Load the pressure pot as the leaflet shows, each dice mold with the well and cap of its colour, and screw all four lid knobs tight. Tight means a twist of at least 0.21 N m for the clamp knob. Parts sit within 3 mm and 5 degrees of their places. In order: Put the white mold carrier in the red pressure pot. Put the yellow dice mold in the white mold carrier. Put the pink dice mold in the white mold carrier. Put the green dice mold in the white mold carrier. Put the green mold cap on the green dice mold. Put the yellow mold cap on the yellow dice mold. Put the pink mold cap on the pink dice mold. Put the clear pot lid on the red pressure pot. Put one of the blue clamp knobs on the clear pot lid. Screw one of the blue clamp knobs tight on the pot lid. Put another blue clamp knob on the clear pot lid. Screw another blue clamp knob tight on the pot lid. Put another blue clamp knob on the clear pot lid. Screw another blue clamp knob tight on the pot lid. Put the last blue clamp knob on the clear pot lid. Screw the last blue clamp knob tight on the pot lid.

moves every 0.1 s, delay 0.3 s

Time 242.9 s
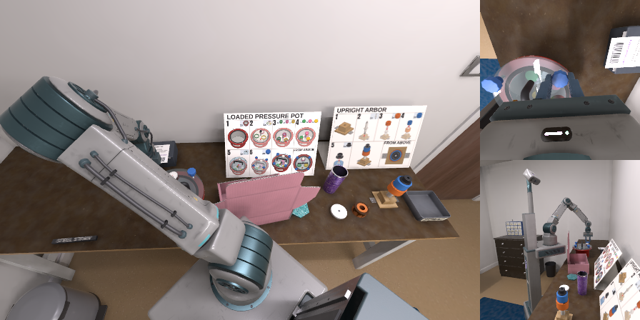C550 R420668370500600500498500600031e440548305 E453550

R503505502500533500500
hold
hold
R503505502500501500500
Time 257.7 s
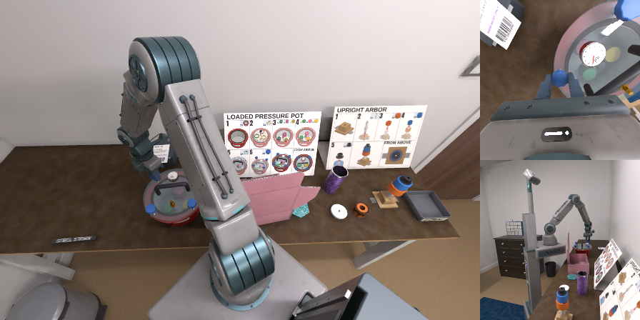C550 R420669369499600500573501432031e471543334 E453550

R502502499498557499500
R502502499498557500500
R502502499498557500500
R502502499498557500500
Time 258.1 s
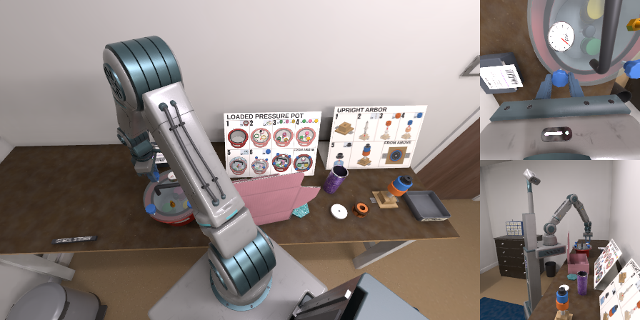C550 R420669369499600501499501400031e465542328 E453550

R502502499497557500500
R502503499498558500500
R502503499498558501500
R502503499499557501500
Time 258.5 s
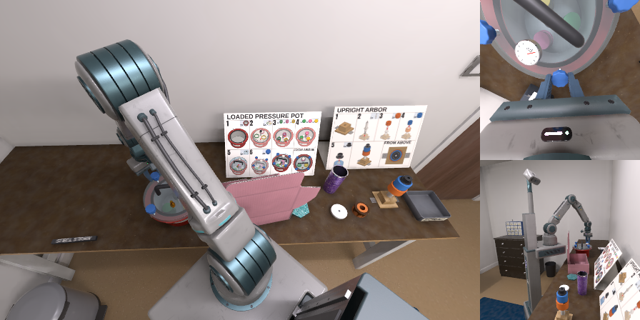C550 R421669369500600502425501434031e459542322 E453550

R502503499499557501500
R502503499499557501500
R502503499499557501500
R502503499499557500500
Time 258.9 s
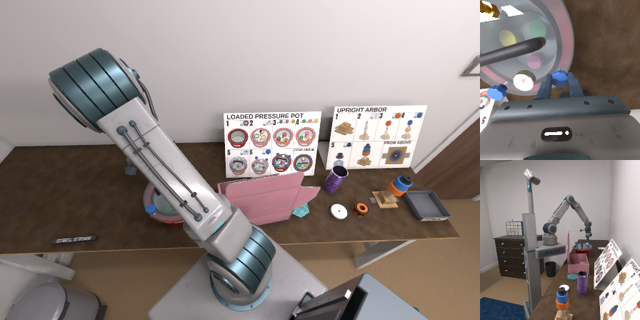C550 R421669369501600500401501512031e452543316 E453550

R502503499500557500500
R502503499500557500500
R502503500499555500500
R502503500499551500500
